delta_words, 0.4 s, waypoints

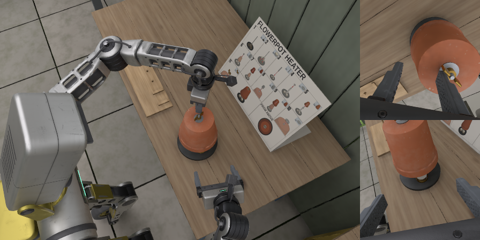R 81 881 250, -14 57 81, 99 0 17, 104. L 46 845 481, 0 100 0, -29 0 -96, 50. Base. Camera 1079, -3 90 44, 100 3 0

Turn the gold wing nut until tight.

R right 0 L right 22 near 25 cw 1 tipright 1 close 1 B500500500
